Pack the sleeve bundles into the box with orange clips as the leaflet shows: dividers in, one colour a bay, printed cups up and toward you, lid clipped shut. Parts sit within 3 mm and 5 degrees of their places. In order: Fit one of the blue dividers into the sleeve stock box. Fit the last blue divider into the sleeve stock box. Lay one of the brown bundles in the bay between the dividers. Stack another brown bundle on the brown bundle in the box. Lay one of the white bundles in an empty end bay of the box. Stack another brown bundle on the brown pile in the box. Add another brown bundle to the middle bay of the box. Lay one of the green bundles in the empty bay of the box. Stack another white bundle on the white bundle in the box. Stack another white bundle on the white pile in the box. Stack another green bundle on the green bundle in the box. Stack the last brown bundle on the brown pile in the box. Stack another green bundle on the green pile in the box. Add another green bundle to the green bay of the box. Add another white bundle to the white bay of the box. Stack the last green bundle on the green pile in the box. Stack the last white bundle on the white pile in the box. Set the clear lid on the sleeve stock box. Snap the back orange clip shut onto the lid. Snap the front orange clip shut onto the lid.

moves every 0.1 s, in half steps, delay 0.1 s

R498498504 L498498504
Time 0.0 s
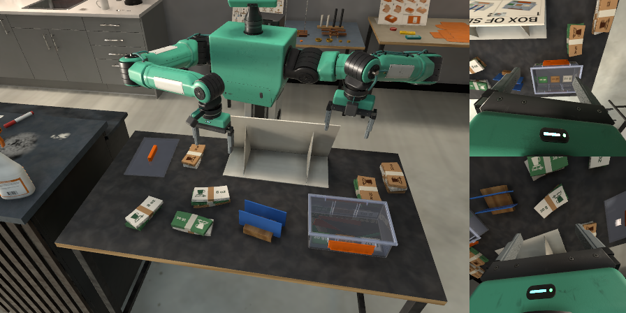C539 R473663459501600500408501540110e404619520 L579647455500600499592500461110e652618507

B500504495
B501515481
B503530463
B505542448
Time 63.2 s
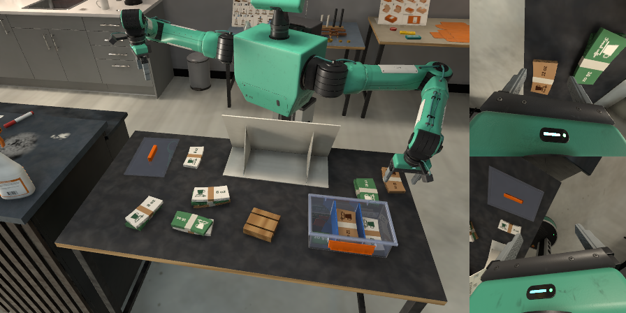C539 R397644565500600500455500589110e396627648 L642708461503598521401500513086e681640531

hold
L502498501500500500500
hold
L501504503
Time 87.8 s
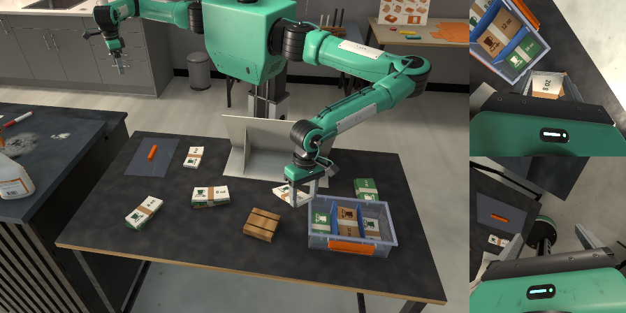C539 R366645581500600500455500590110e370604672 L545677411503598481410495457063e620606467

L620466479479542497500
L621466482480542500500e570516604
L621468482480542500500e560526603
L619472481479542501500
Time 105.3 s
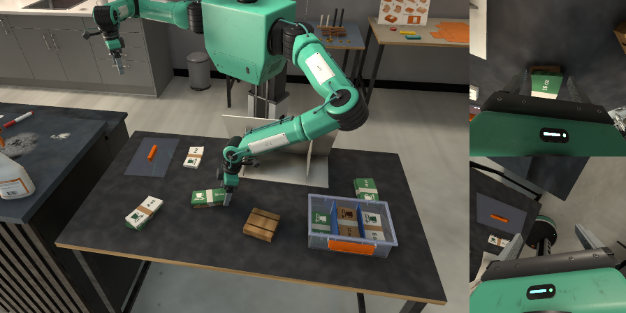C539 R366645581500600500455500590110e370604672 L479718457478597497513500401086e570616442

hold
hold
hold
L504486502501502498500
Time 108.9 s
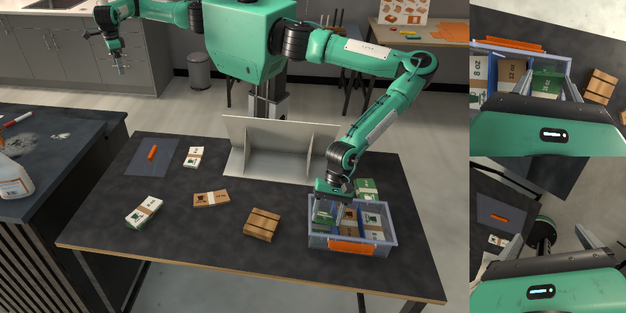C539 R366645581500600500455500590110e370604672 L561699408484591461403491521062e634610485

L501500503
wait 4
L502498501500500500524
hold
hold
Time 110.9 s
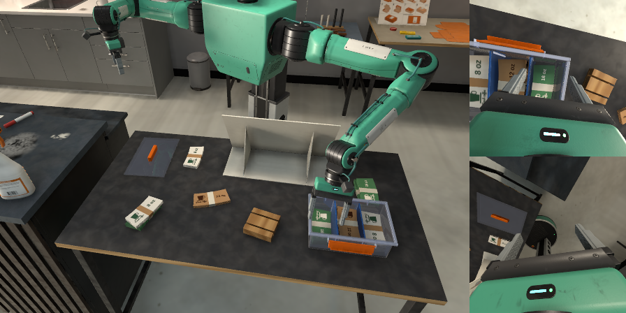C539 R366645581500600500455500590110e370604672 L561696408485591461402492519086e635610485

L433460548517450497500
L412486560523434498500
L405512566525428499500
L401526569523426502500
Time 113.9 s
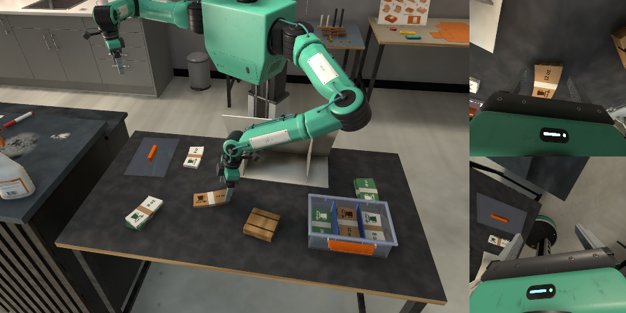C539 R366645581500600500455500590110e370604672 L480715458478597495520500402086e572618443

L504522500
L504506502
hold
hold
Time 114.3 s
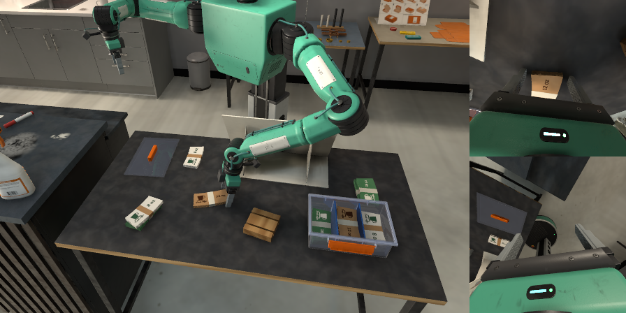C539 R366645581500600500455500590110e370604672 L480721458478597495519500402086e572621443

L500498500500502500469
hold
L502498501500500500500
hold
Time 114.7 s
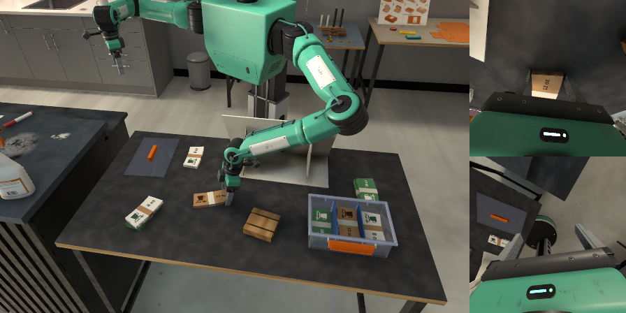C539 R366645581500600500456500590110e370604672 L480721458478597496519500402063e571621443

L502496501
L504476500
L511450496500506500504
L538430480501520498500
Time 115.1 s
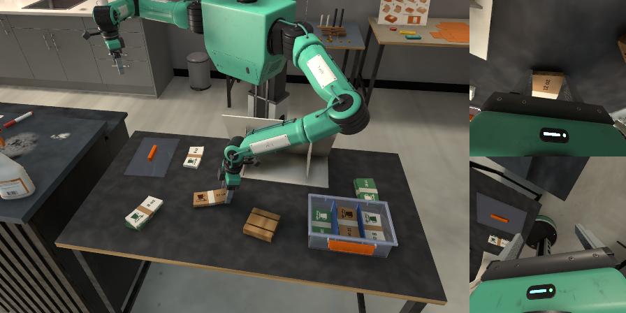C539 R366645581500600500455500590110e370604672 L480719458478597496519500402063e572620443

L570422464500536496500
L595434449500552496500e597446528
L610454441500560496500
L617468435498564495500
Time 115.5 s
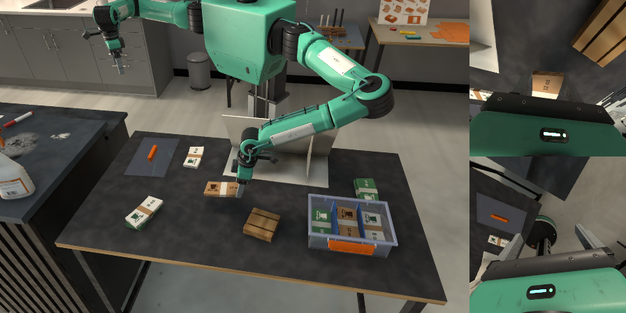C539 R366645581500600500455500590110e370604672 L493704451480598500494499400063e589610447

L619474435496566494500
L617474434496566494500
L617474434494566493500
L616474433494566495500
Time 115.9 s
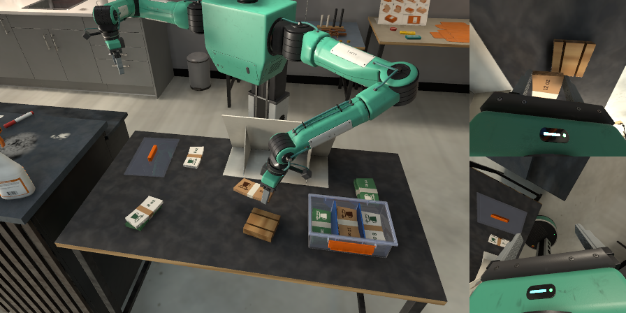C539 R366645581500600500456500590110e370604672 L522697435487599507443499418063e609607458

L616474433493566497500
L616474431493566497500
L616474431493566497500
L616474431492566498500
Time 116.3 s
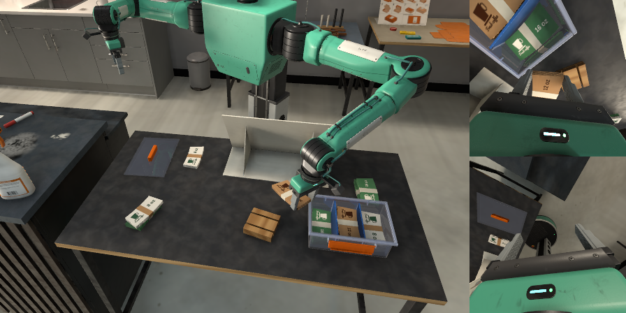C539 R366645581500600500455500590110e370604672 L547692420494600507411498454063e621607468

L616476433492566498500
L613482434491564500500
L601492439493560501500
L573510457496544500500
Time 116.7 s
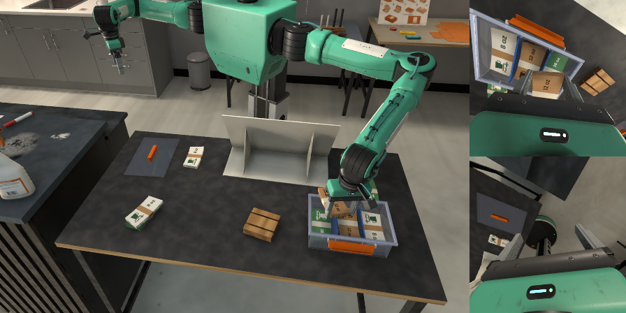C539 R366645581500600500455500590110e370604672 L572688406497600504400497500063e627607475

L541520475496526500500
L516516490
hold
L499498502
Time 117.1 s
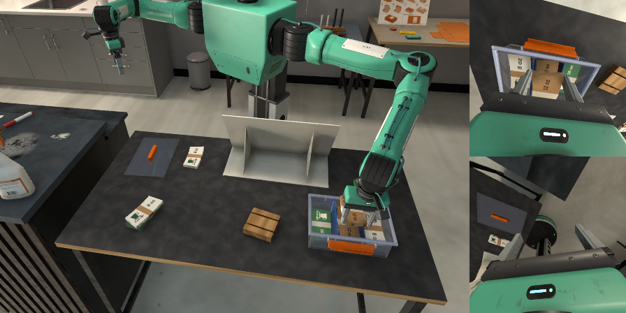C539 R366645581500600500455500590110e370604672 L581691401497600503401497517063e628607476

hold
L501500503
L498516504
L497532505
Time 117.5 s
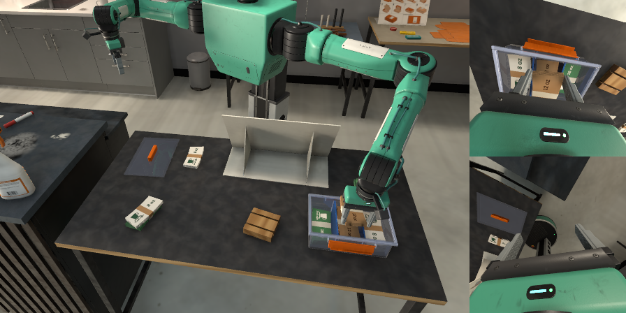C539 R366645581500600500455500590110e370604672 L580692401497600502401497516063e628607476

L499538506
L501536503
L499528502500502500500
L501516503
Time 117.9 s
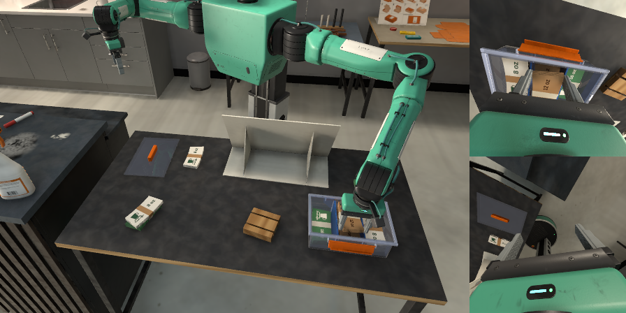C539 R366645581500600500455500590110e370604672 L580700401497600503401497517063e626607474

L501506503
hold
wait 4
L500498504
hold
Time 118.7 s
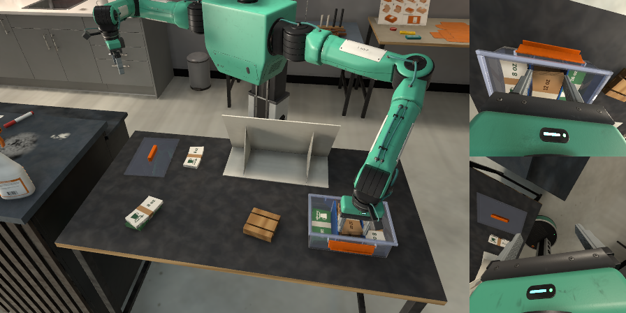C539 R366645581500600500456500590110e370604672 L580702402498600503402497517063e625607473

hold
hold
L499498502500500500523
hold
hold
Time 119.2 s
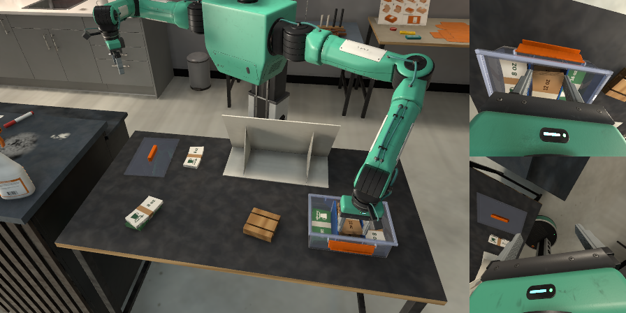C539 R366645581500600500455500590110e370604672 L580702402498600503402497517063e625607473

hold
hold
hold
hold
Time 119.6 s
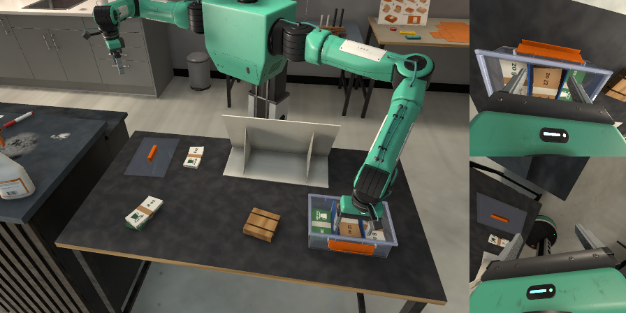C539 R366645581500600500455500590110e370604672 L580702402498600503402497517086e625607473

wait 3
L503474504500498500500
L505452509500492500500
L511444527501468498500
L520450547503444499500
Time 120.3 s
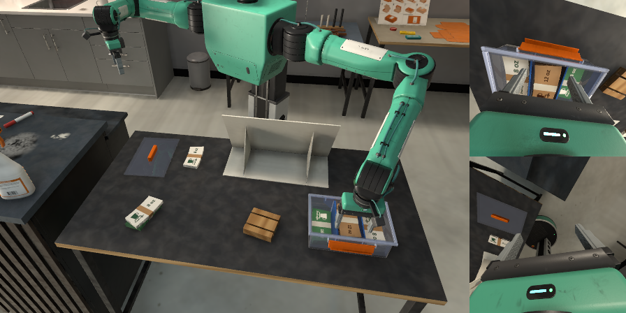C539 R366645580500600500455500590110e370604672 L580697402498600503401497515086e627607475

L528468557504430500500
L529486560506426501500e535500552
L529500560506424501500e532504555
L529506560505424503500e532500555
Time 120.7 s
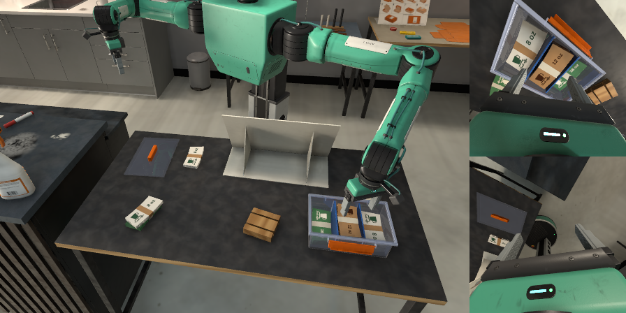C539 R366645581500600500456500590110e370604672 L585690413496600504405498468086e635606486

L527508559505424503500e529500556
L528510562505424503500
L528510562505424504500
L529510560503424504500
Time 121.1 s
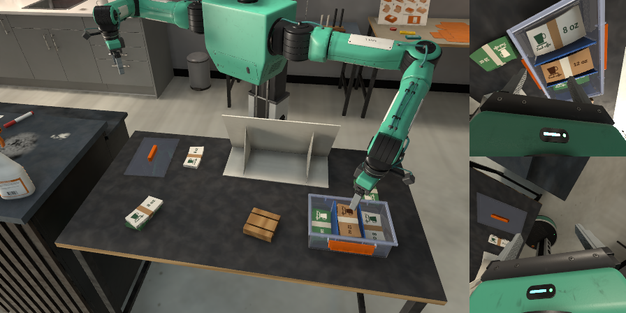C539 R366645581500600500456500590110e370604672 L592692426492600504438498421086e642606499

L528508557503424504500e527498566
L528508557503424504500e522500570
L530510558502422505500e521498574
L530510558502422505500e519498577
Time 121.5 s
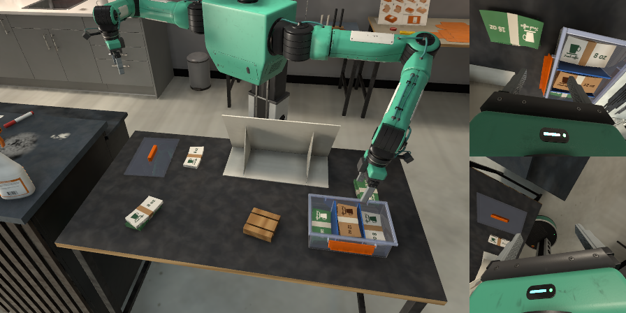C539 R366645581500600500456500590110e369604672 L597694437488599500483498401086e647605514

L529508556500424504500
L529510556500424504500
L531510557499424506500e508496581
L531510557497424505500e505502584
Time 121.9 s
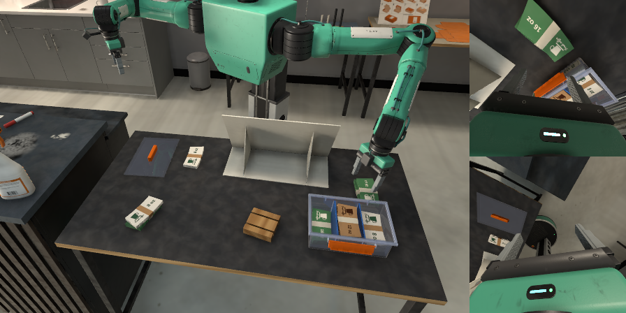C539 R366645581500600500455500590110e369604672 L604696450486599491546499411086e650604530

L531512557498424504500e501508582
L533516557498426504500e498476561
L533520553496428503500e496444531
L532526550497432501500e496438509
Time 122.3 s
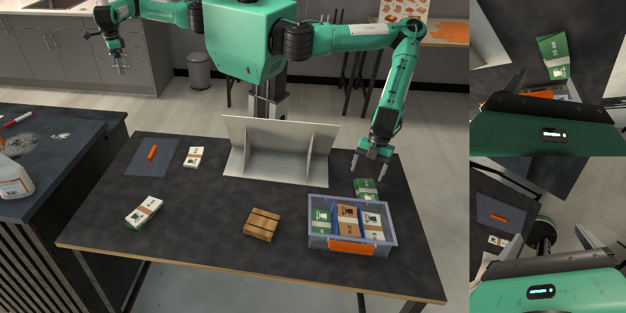C539 R366645581500600500455500590110e369604672 L611699462490598482587500450086e651603547

L522532537499450502500e497464496
L514530522499470502500e499484488
L506518510e500496491
L503506504500496500500e500500496
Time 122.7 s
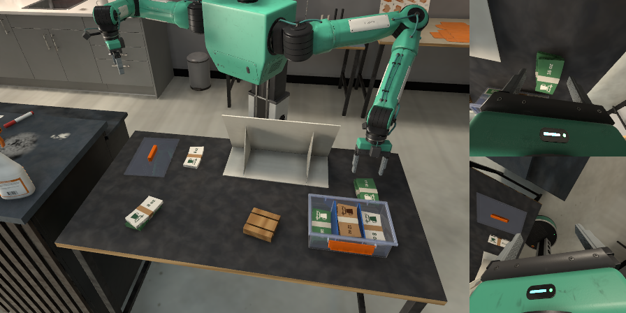C539 R366645581500600500455500590110e369604672 L616706470497597478599500485086e650594547

Le501496498
hold
L501504503
L505524503500504500500e500492471
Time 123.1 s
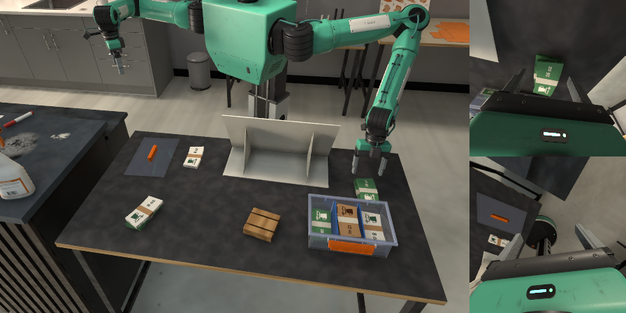C539 R366645581500600500455500590110e369604672 L616706471497597477599500487086e650594546

L509544504500506500500e501496456
L509550504
L504542502
L501522503
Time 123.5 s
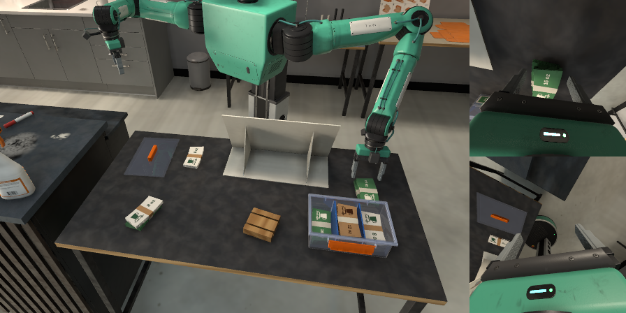C539 R366645581500600500455500590110e369604672 L617714471497597478599500484086e650594540

hold
hold
hold
L500500500500500500470
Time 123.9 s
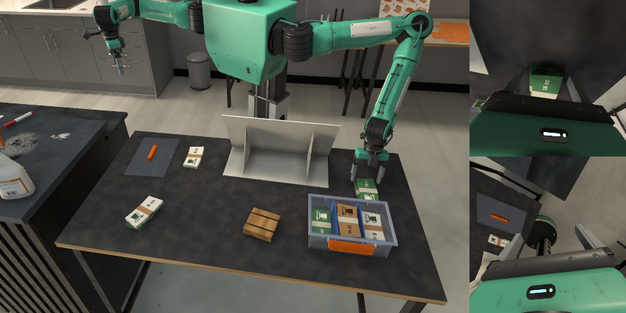C539 R366645581500600500455500590110e369604672 L617717471496597478599500484086e650597539

hold
hold
hold
L501496503500502500500
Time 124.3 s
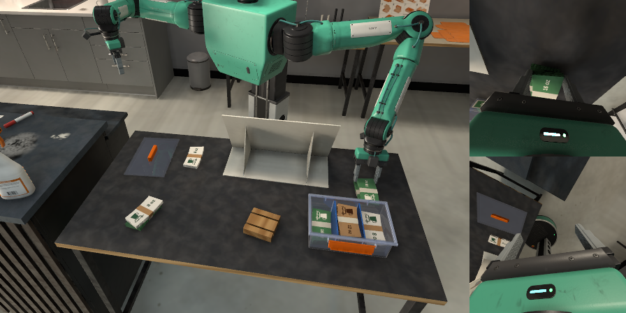C539 R366645581500600500455500590110e369604672 L617717471497597478599500484063e650597539

L503480504500510500500
L504458506503522499504
L505436509506542496500e483410474
L505424509509560495500e477398474
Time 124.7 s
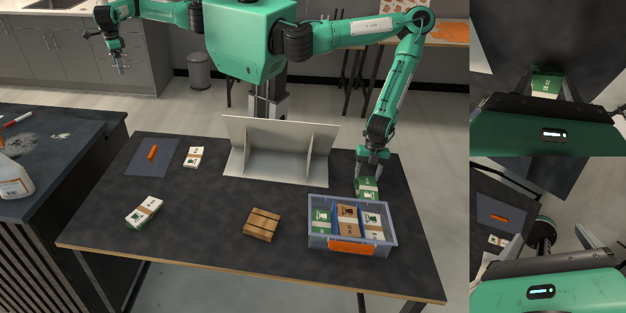C539 R366645581500600500455500590110e369604672 L617715471495598478598500479063e650590537

L502420505510572494500e475410484
L499422502508576493500e478434499
L495428496506578492500e485456508
L493432488504578491500e489470508
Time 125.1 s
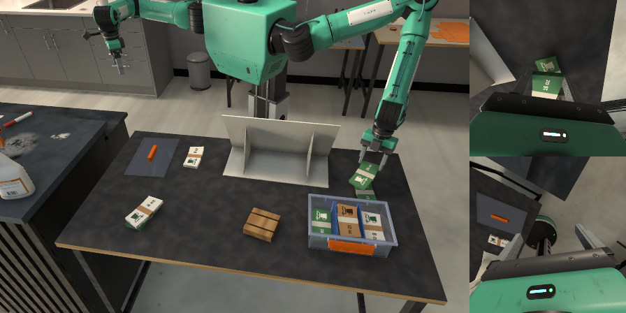C539 R366645581500600500455500590110e369604672 L617697473492599490574499433063e645572534

L487440481502578490500e491480500
L483448474502576490500e494486490
L478454467501576487500e496492480
L475460459499578488500
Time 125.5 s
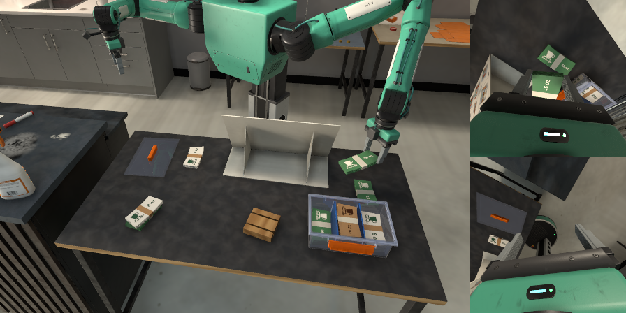C539 R366645581500600500456500590110e369604672 L614683468496600497525498403063e643566534

L468468452496578489500
L464474445494576489500
L456480438492576489500
L451486430491578491500e500528445
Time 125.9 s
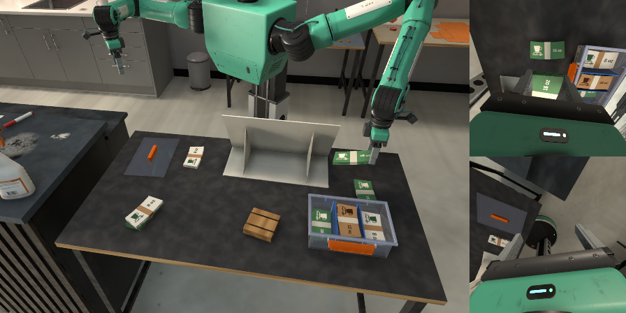C539 R366645581500600500455500590110e369604672 L607676458504600495467497406063e642566526

L445492425491578491500e500536438
L437496422490576493500e495538431
L427500415489576495500e491544425
L418506411486576496500e486552418
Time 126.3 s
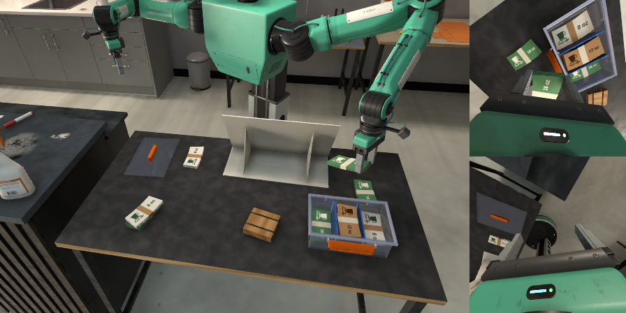C539 R366645581500600500455500590110e369604672 L597674444506599488425496434063e642573513

L411514407487574499500e481560414
L407520407488568501500e474568410
L407524412488560501500
L413526422490550502500
